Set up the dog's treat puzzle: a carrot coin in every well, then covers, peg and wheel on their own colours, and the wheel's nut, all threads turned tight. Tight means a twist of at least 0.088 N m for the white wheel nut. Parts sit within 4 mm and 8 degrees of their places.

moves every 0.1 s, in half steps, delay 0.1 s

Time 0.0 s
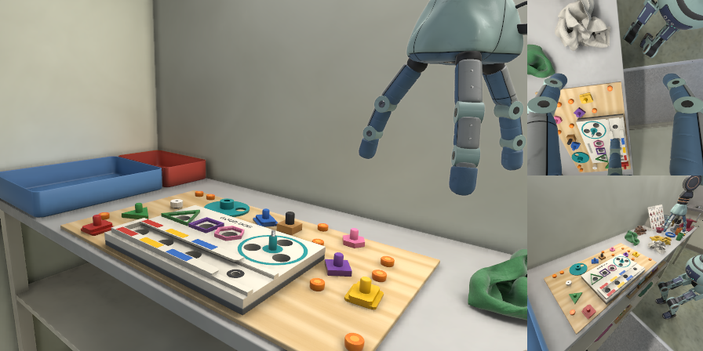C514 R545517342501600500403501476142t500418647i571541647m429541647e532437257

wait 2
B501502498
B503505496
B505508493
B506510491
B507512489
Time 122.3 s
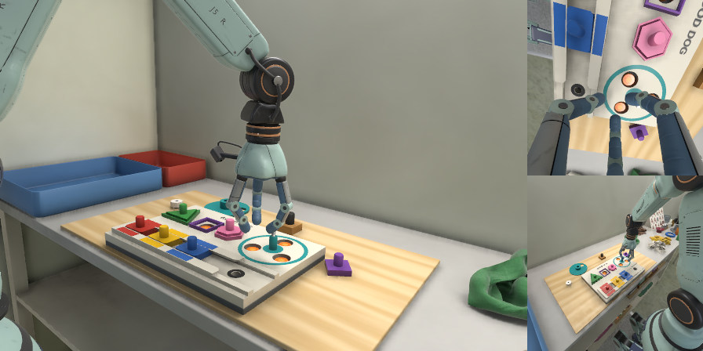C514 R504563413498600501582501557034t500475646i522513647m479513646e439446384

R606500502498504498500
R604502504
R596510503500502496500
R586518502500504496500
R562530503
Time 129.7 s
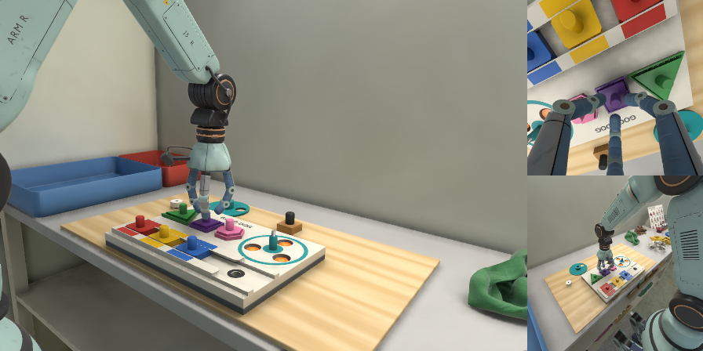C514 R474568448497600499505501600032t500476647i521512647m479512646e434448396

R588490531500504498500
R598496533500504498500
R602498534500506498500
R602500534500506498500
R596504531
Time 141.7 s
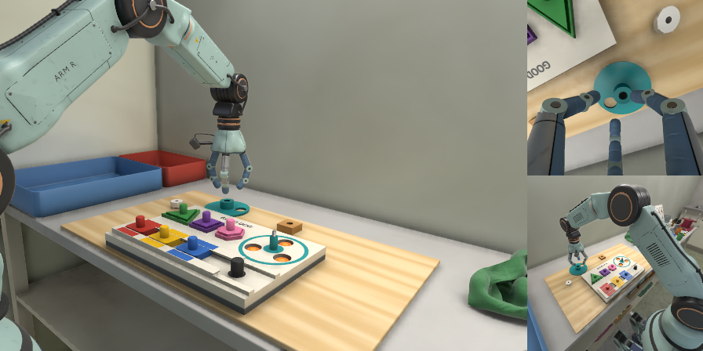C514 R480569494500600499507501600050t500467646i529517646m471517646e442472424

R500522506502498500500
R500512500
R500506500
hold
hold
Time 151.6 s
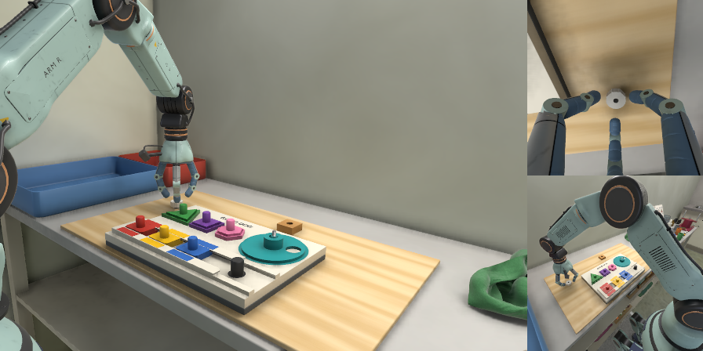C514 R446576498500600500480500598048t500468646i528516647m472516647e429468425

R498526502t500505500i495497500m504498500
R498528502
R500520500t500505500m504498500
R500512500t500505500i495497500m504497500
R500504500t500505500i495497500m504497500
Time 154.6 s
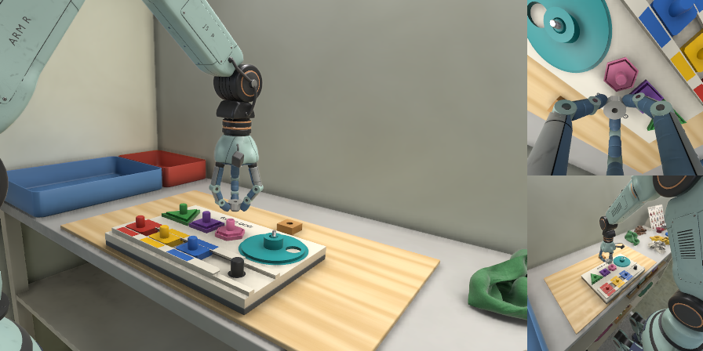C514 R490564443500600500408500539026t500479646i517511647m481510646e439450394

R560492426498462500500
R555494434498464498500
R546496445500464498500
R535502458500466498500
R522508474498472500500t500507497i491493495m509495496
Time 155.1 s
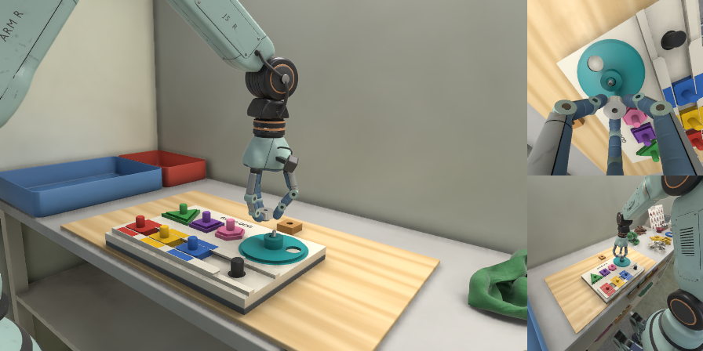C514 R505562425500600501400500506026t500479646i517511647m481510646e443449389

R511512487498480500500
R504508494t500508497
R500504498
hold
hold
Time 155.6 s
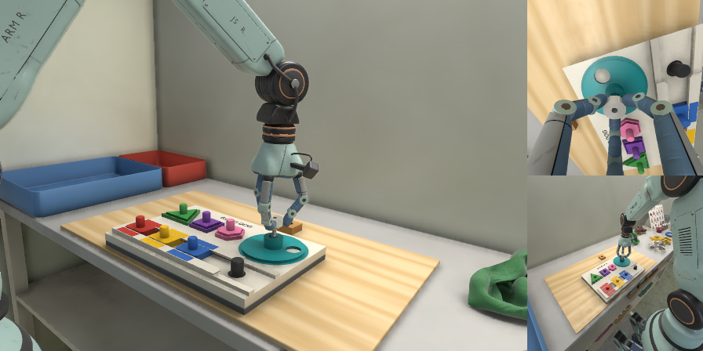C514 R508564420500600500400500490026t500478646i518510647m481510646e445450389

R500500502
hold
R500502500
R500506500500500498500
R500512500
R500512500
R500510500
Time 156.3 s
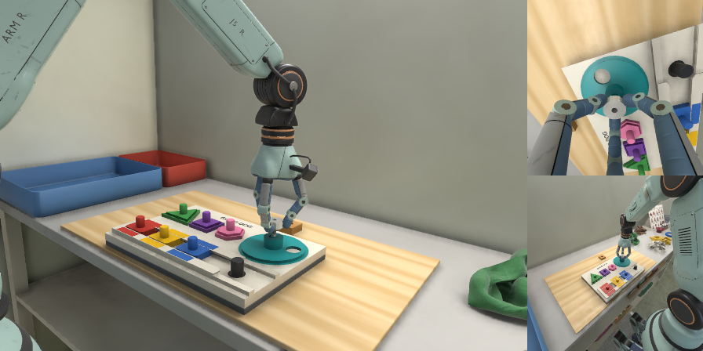C514 R508565421501600500400501490026t500478646i518510647m481510646e445450389

R500506500
hold
hold
R500500500500544500500
R500502500500588500500t500508497i492493496m508496497
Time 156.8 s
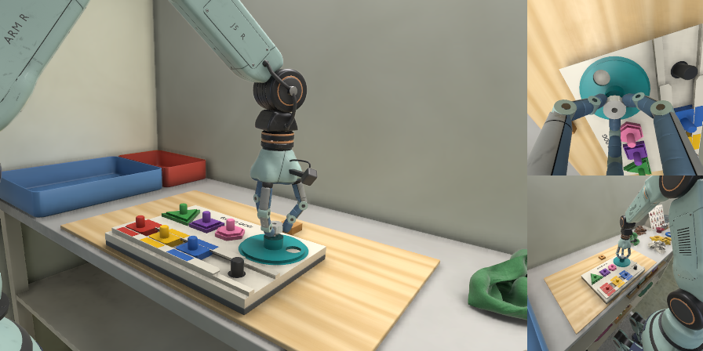C514 R508567421501600500400501490026t500478646i518510647m481510646e446451389

R500502500500606500500
R500502500498606500500i491493496
R500502500498608502500t500509497i490493496m509494496
R500502500500608502500t500508497
R500502500500608500500
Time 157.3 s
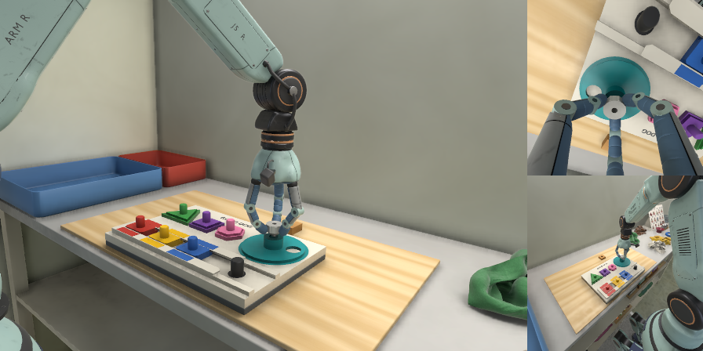C514 R508567421500600499432501574026t500478646i518510647m481511646e446451390

R500502500500606500500
R500502500500606500500
R500502500500608500500i491494496m508495497
R500502500500608502500
R500502500500608502500
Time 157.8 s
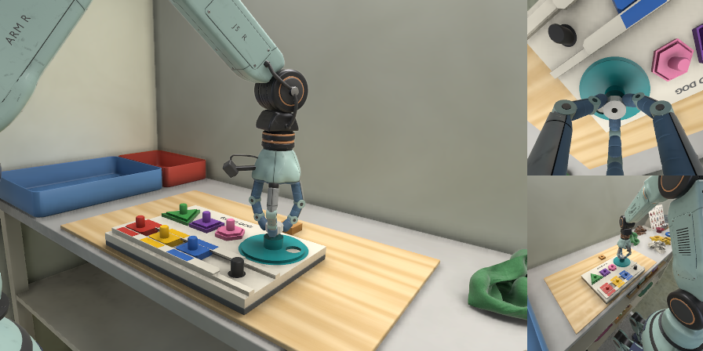C514 R508567421500600499535501594026t500478646i518510647m481510646e447451390

R502502500500608500500
R500502500500608500500
R500502500500606500500
R500502500500608502500
R500502500500608502500
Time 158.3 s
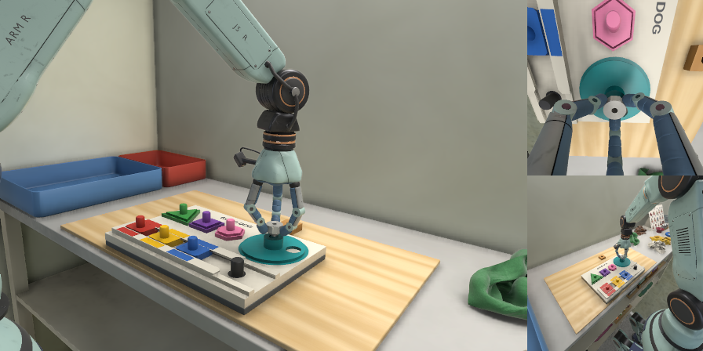C514 R509567421499600500595501531026t500478646i518510647m481510646e447451390

R500502498500606500500
R500502498498608500500
R500502500500608502500
R500502500500608500500
R498502500500608500500
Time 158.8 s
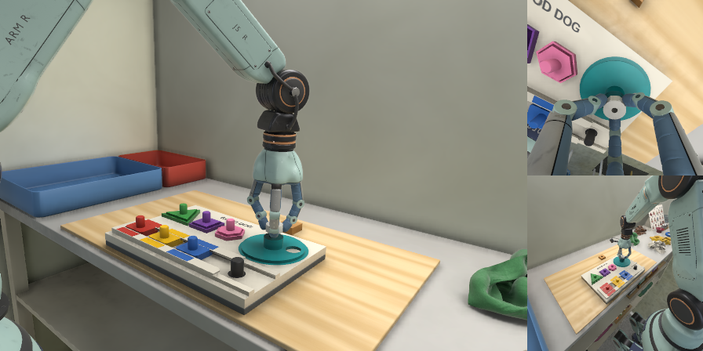C514 R509567421499600501577501436026t500478646i518510647m481510646e447451389

R498502500500606500500
R500502500500606502500
R500502500500606502500
R498502500500608500500
R498502500498608500500
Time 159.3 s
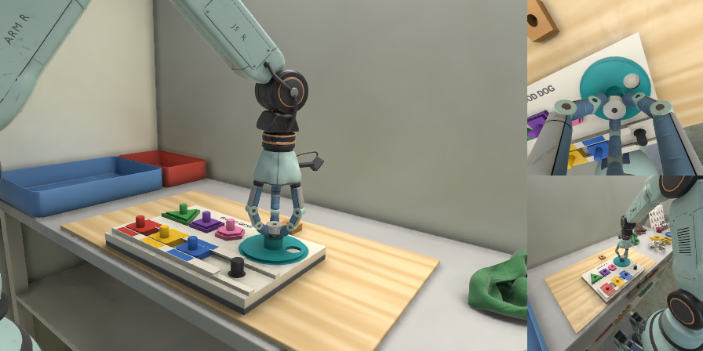C514 R509567421500600501487501401026t500478646i518510647m481510646e446451389

R500502500498600500500
R500502500500562500500
R500502500500524500500
hold
hold
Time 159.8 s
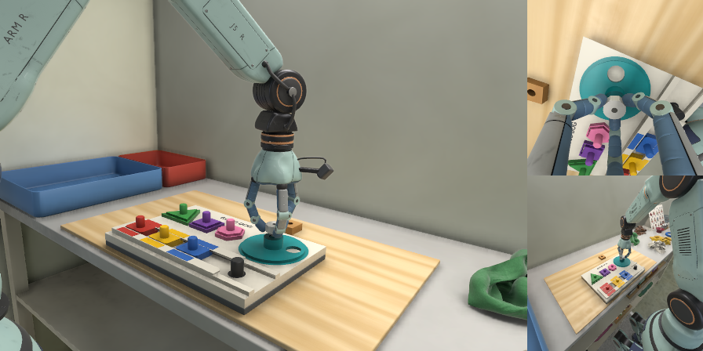C514 R509567421501600500427501431026t500478646i518510647m481510646e446451389

Rt500506498i493495497m506496498
Rt500502499i498498499m502499499
Rt500499500i501501500m499501500
Rt500497500i503502500m497502500
Rt500495500i504502500m496502500
Rt500495500i506503500m495503500
Rt500497500i504502500m497502500
Rm499501500
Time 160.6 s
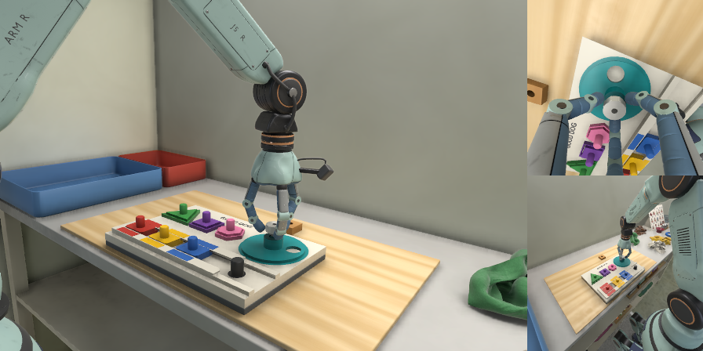C514 R509567421501600500427501431038t500472647i523513647m476513647e446451389

R500500500500492500500
R500500500500454500500
R500498500500414500500
R500498500500394500500
R500500500500390500500
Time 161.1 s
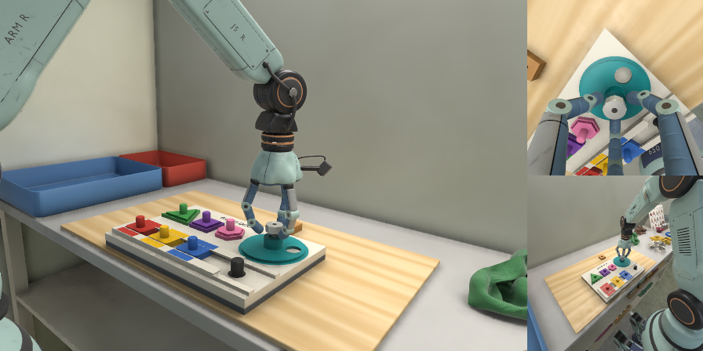C514 R509567421501600500463501407040t500472647i524514647m476514647e446451389

R500500500500390498500
R500500500500390498500
R500498500500390500500
R500500500500390500500
R500500500500390500500
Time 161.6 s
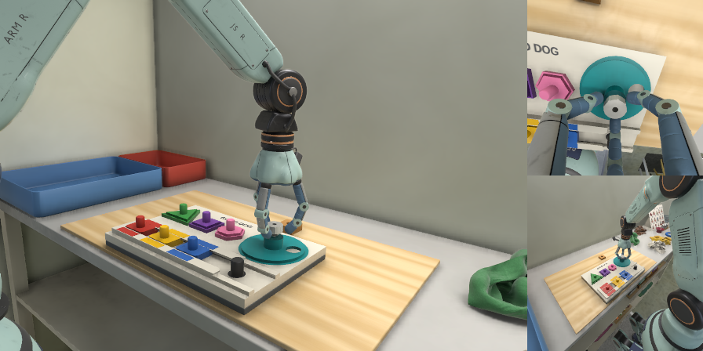C514 R509567421501600501560500420040t500472647i524514647m476514647e446451389

R500500500498390500500
R500498500500390498500
R500498500500388500500
R500500500500390500500
R500500502500392500500
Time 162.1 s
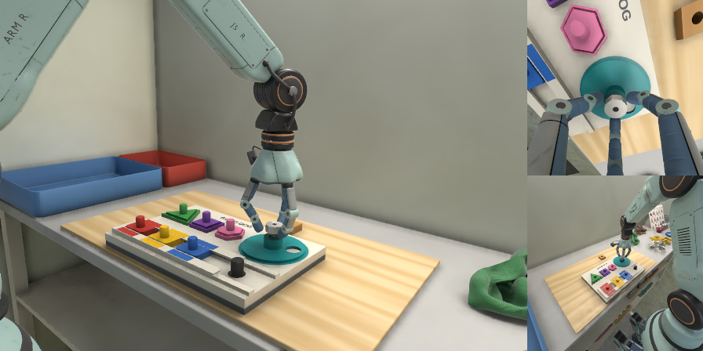C514 R508567421501600500599499511040t500472647i524514647m476514647e446451389

R500500500500390500500
R500500500500390500500
R500500500500390498500
R500498500500390498500
R500498500500392500500
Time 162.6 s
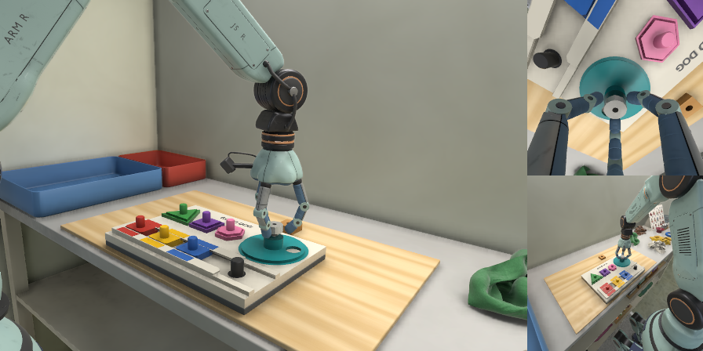C514 R508567421501600501532499595040t500472647i524514647m476514647e446451389

R500500500500390500500
R500500500500390500500
R500500500500390498500
R500500500500390498500
R500498500500390500500t500505500i495497500m504498500
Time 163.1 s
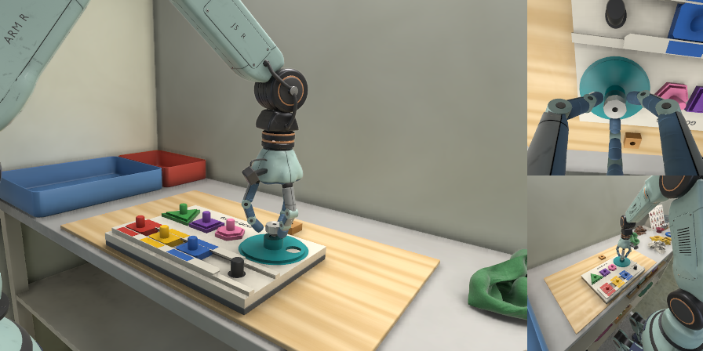C514 R508566421500600501444500583040t500472647i524514647m476514647e446451389

R500498500500390500500
R500500500500398500500t500505500i494497500m504498500
R500502500500434500500t500505500i494497499m504497500
Rt500505500i494497499m504497500
Rt500501499i498499499m501500499
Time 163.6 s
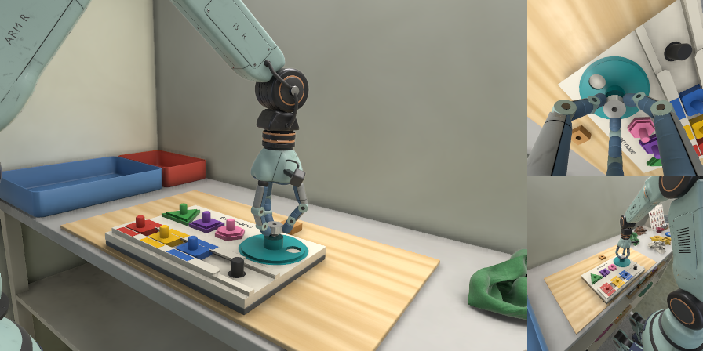C514 R508566421500600500401500517028t500478647i518511647m480511647e446451389

Rt500505498i493496497m506497497
Rt500509496i488493494m511494495
Rt500512495i485491492m514492493
R500500502500506498500t500511495i487492493m513493494
R500500502500542500500t500509496i488492494m511494495
R500500500500580500500i489493494m510494495
R500500500500598500500t500508497i489494495m509494496
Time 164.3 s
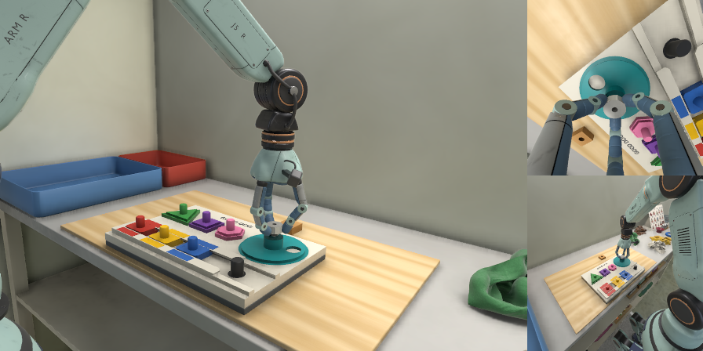C514 R508567421500600500405500530026t500479646i518510647m482511646e446451389

R500500500500602500500
R500500500500602502500m508494496
R500500500500602502500t500507497i490495495
R500500500500602500500m508495496
R500500500498602500500
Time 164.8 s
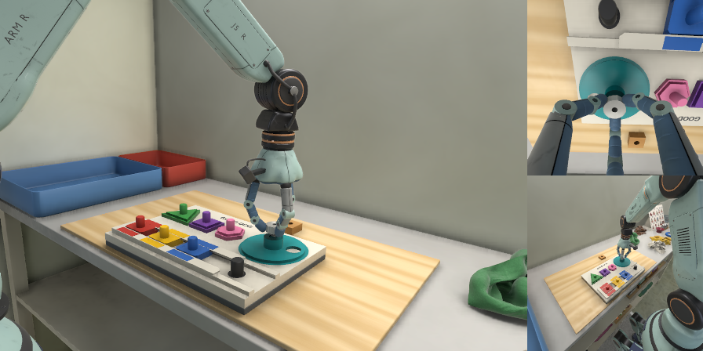C514 R508567421500600500468500595026t500479646i518510647m481511646e446451389

R500500500500604502500
R500500500500604502500i491494496
R500500498500602500500
R500500500500602500500
R500500500500602500500
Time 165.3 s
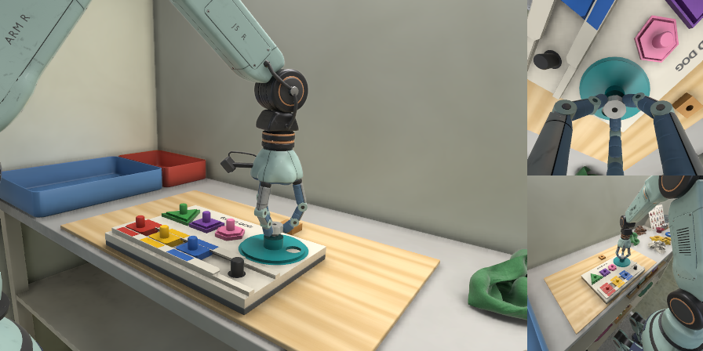C514 R508567421500600500559500581026t500479646i518510647m481511646e446451389

R500500498500604502500
R500500498500604502500
R500500500498604500500
R500500500498602500500
R498500500500600500500
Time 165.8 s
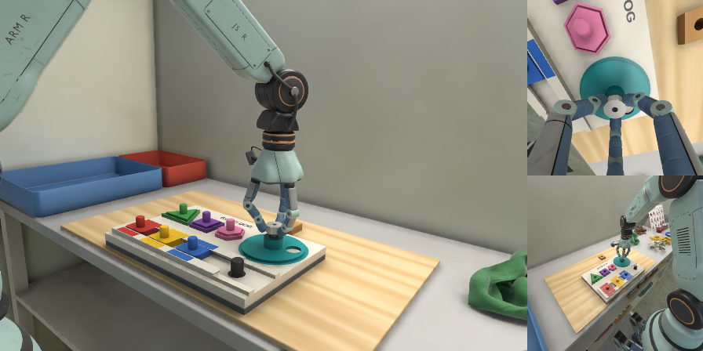C514 R509567421500600500600500497026t500479646i518510647m482511646e446451389

R498500498500602500500
R498500498500604500500
R498500500500602502500
R498500500500602502500
R500500500500602500500i489495495m507494497
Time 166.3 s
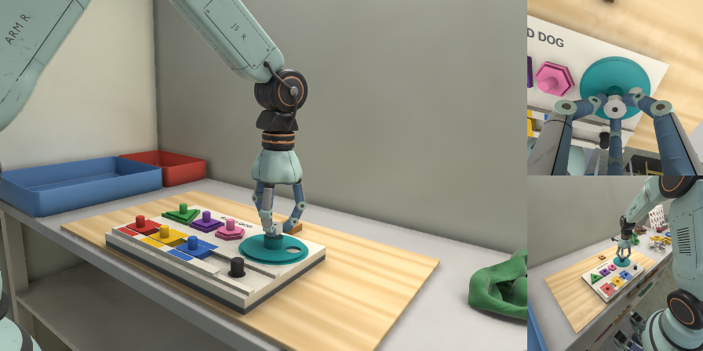C514 R509567421500600500556500417026t500479646i518510647m482511646e446451389

R498500500500602500500
R498500500500604500500
R498500500500602502500
R498500500500602502500
R498500500498596500500
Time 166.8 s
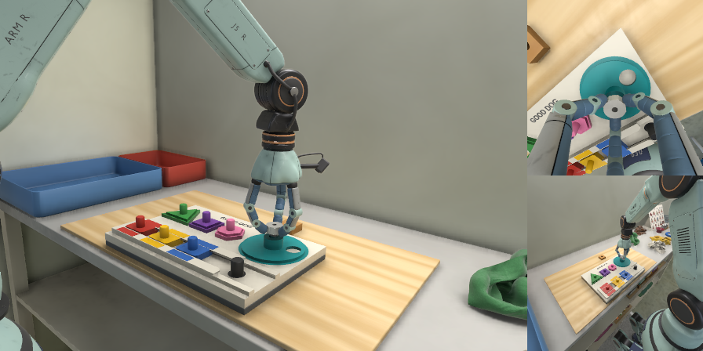C514 R509567421500600500464500407026t500479646i518510647m482511646e446451389

R498500502498560500500
hold
hold
R500500500500500500500
hold
Rt500505498i493496497m505496498
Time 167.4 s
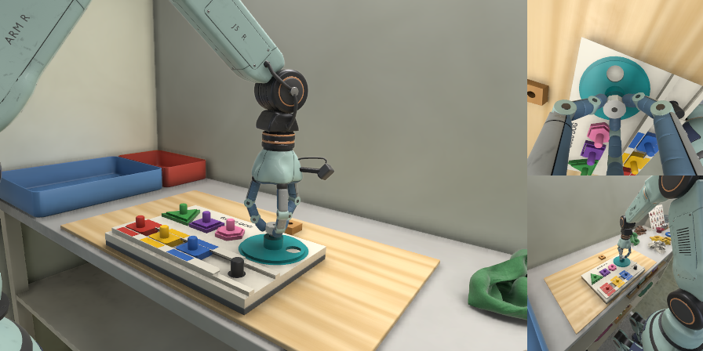C514 R509567421500600500426500432026t500478646i518510646m481511646e446451389

Rt500502499i498499499m502499499
Rt500499500i501501500m499501500
Rt500497500i503502500m497502500
Rt500495500i504502500m496502500
hold
Rt500498500i503502500
hold
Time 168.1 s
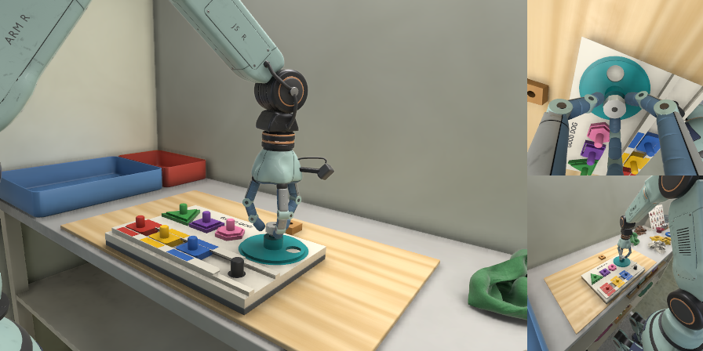C514 R509567421500600500426500432036t500473646i522512647m477513646e446451389

R500500500500492500500
R500500500500456500500
R500500500502414500500
R500500500502394500500
R500500500500390500500m499501500
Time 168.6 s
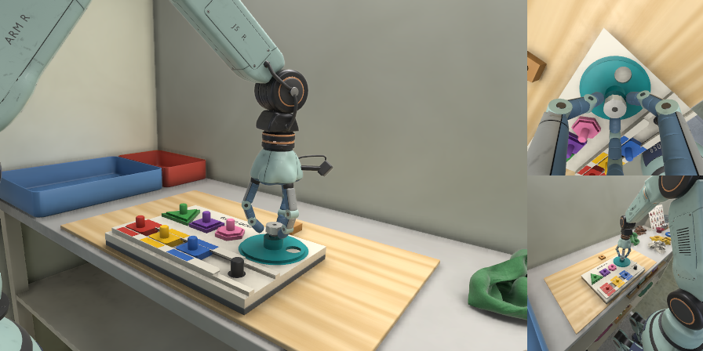C514 R509567421500600500471500404038t500473646i523514647m477513646e446451389

R500500500500390498500
R500500500500392498500
R500498500500392500500
R500500500500392500500
R500500500500390500500
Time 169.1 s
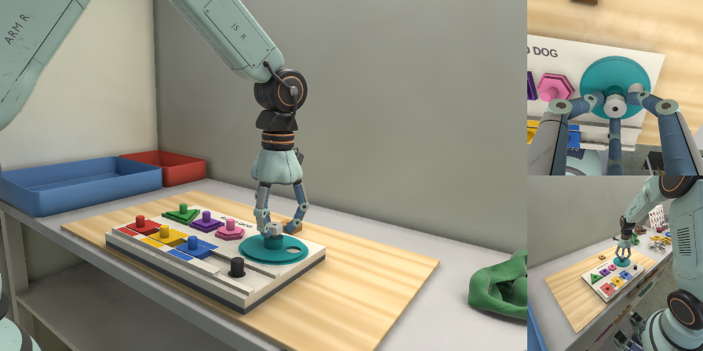C514 R508567421500600500558500418039t500473647i523514647m476514646e446451389

R500500500500390500500
R500500500502390500500
R500500500502390500500
R500500500500392500500
R500500500500390500500
